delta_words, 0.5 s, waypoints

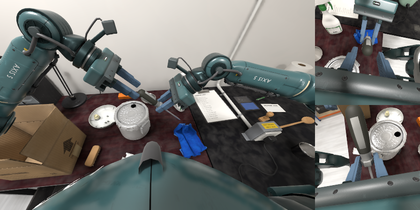R 7 284 259, -71 71 -4, -5 0 100, 28. L -68 204 254, 69 73 4, 5 1 -100, 46. Base. Head -2 47. Camera 577, 0 74 68, 100 0 0

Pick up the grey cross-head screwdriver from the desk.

R right 0 tipaway 0 close 28 L right 42 down 47 away 1 tipaway 0 B500500500
